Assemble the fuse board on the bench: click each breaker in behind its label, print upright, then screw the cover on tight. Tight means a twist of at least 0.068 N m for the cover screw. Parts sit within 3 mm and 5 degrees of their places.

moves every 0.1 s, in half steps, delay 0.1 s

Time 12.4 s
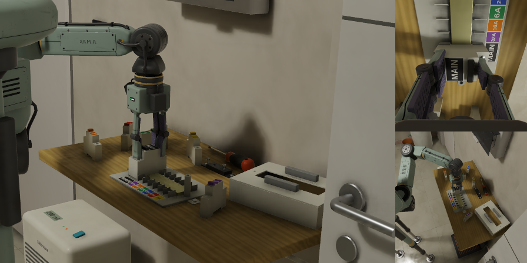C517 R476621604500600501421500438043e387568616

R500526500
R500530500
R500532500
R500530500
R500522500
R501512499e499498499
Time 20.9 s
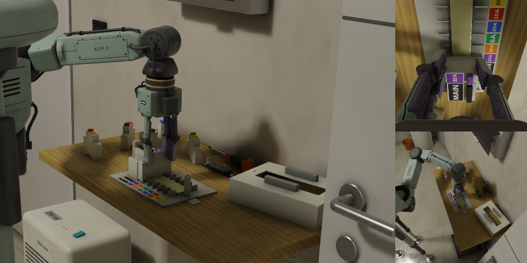C517 R483621595499600500421500438043e398577621

R500502500
hold
R500506500
R500514500
R500522500
R500528500
R500532500
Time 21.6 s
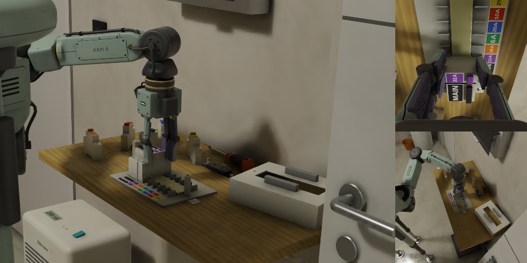C517 R482621595500600501421501438043e398577621

hold
R500526500
R500516500
R500506500
R500498500e496496498
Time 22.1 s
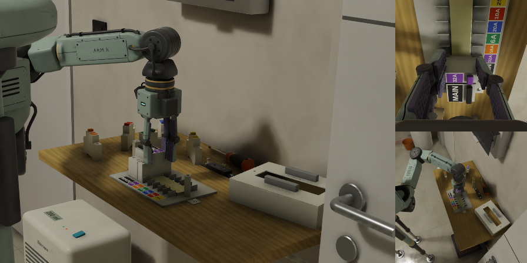C517 R482621595499600501421500438043e398577621

R500494500e497492497
hold
hold
hold
R500496500500500500510
R500496500500500500509
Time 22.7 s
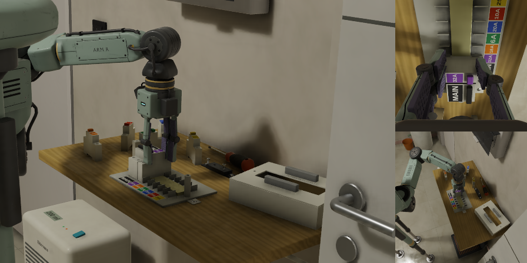C517 R482621595499600501421500438043e398576621

R500498500
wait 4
R500500500
hold
hold
R500480500500500500508
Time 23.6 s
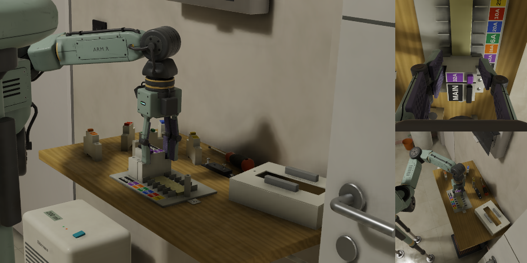C517 R482621595499600501421500438052e398576621

R497462503500498500500
R483448514500490500500
R465450530500478500500e458474485
R444466548499454499500e431478477
R429486562500434500500e413488473
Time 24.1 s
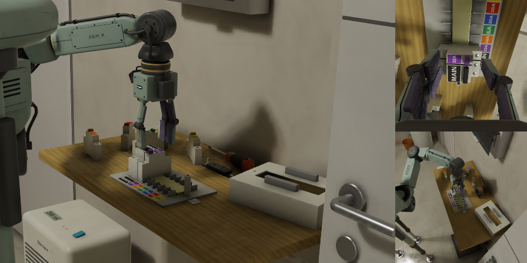C517 R479611599500600501426500432060e394572619

R424498568500424500500e412494468
R424500568500422500500e416494464
R424500568500422500500e423492460
R422500566500422500500e429490457
R422500569500422500500e437488458
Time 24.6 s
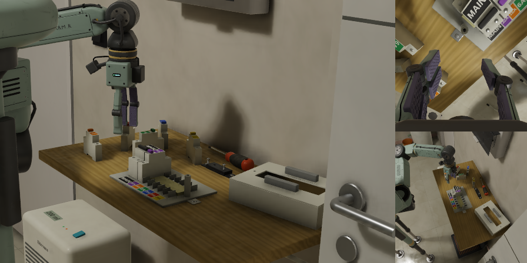C517 R459609616500600500485500401060e371570610

R424502568500424500500e447488459
R428508563501434501500e454494464
R435516554501448501500e464500471
R460522536500470500500
R480524519
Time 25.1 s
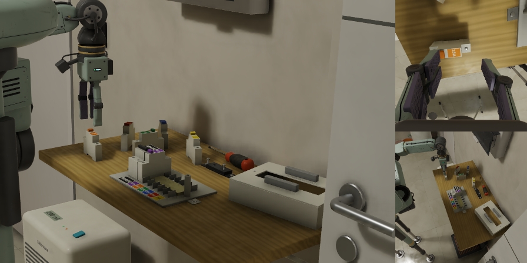C517 R439611633500600500547500412060e357568600

R494516506
R499506501
R500500500501500501500
hold
hold
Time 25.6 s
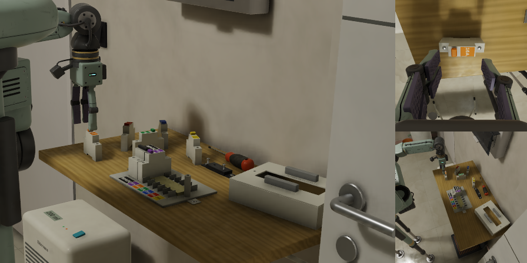C517 R436614635500600500552500414060e355570599

R501520499
R501540499500502500500
R501544499
R500532500
R499518499
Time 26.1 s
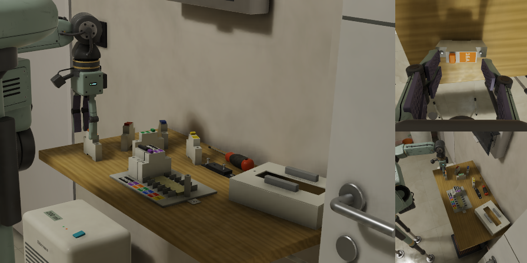C517 R437621635500600500551500414060e354574600

hold
hold
R500500500500500500472
hold
hold
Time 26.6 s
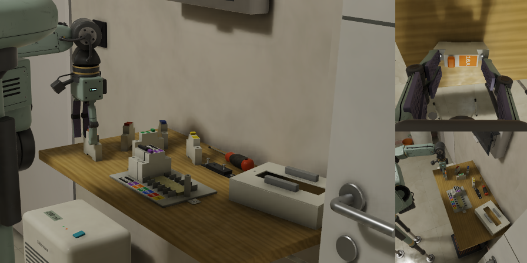C517 R436623635500600500551500414059e354575600

hold
hold
hold
hold
hold
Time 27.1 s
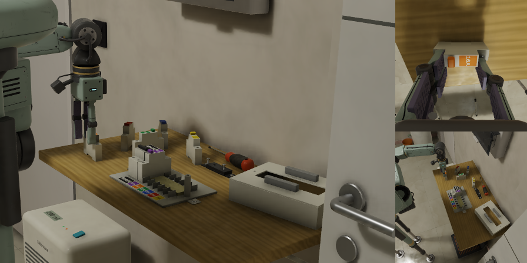C517 R436623635500600500551500414043e354575600

hold
hold
R500482500e503486497
R500462500e507476496
R500438500e511466495
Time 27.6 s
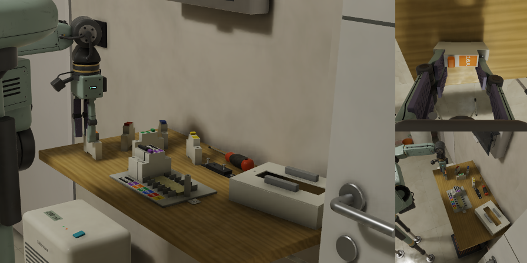C517 R436621635500600500551500414043e354574600

R504418499500496500500e514460495
R520418483500482500500e523450495
R538430467500462500500e530442494
R555458450500444500500e535452499
R565482441500428500500e539476515
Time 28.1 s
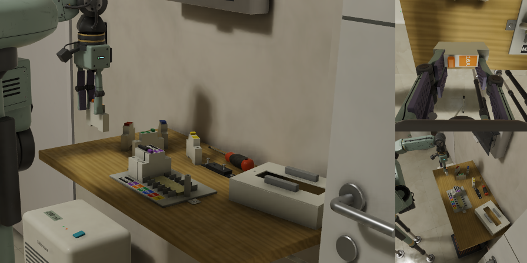C517 R442602630500600501567501426043e359562598

R569498436500424500500e542498529
R571500438499422499500e547504535
R571500438499422499500e550496529
R571500435499420499500e557492528
R569500436500422500500e563504534
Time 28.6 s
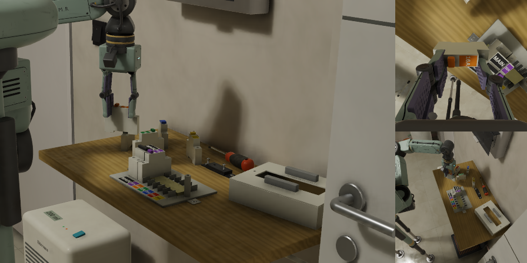C517 R461601614499600500599501487043e371559604

R569500436500420500500e571510537
R571500438501422499500e577506531
R571500438501426499500e581504527
R569510436500446500500e579496519
R565528441499466499500e571488507
